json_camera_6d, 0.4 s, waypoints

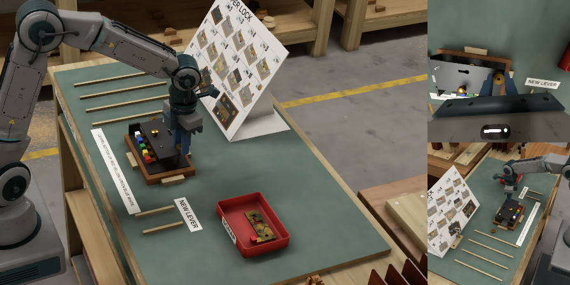R -84 11 1824, -7 79 61, 59 53 -61, 24. Base. Camera 2104, 6 -79 -61
{"arm": {"position": [-0.084, 0.011, 1.824], "rotation": [0.802, -0.323, 0.502, 0.593, 0.526, -0.610], "gripper": 0.024}, "base": [0.000, 0.000, 0.000]}

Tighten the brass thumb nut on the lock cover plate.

{"arm": {"position": [-0.083, 0.012, 1.824], "rotation": [0.823, -0.306, 0.478, 0.565, 0.529, -0.633], "gripper": 0.035}, "base": [0.000, 0.000, 0.000]}
